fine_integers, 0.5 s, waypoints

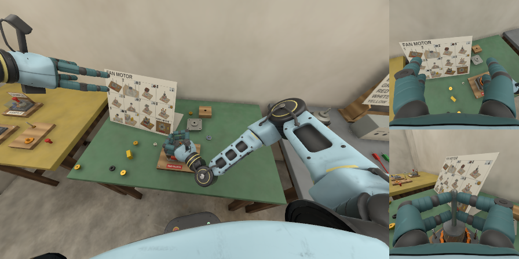R 454 31 995, 87 49 1, 49 -87 0, 4, tips 19 -10 109, 19 10 108, -19 10 108, -19 -10 109. L 520 230 1240, 67 -47 -57, -58 -82 0, 112, tips 19 66 131, 19 -66 131, -19 -66 131, -19 66 131. Base. Camera 128 -11 1441, 60 -11 -79, -17 -99 0
45444,3127,99474,-19259,-5035,-19363,394,1857,-978,10899,1857,1036,10849,-1857,978,10827,-1857,-1032,10853,51992,23048,123957,24398,-7766,12763,11170,1858,6610,13104,1857,-6614,13101,-1857,-6614,13101,-1857,6613,13101,0,0,0

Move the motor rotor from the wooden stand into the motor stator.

45529,3095,98976,-19240,-5097,-19377,0,1857,-440,10539,1857,255,10257,-1857,98,10154,-1857,-218,10278,51939,23036,123973,24402,-7771,12757,11170,1858,6612,13103,1857,-6616,13100,-1857,-6616,13100,-1857,6616,13100,2,-3,-1
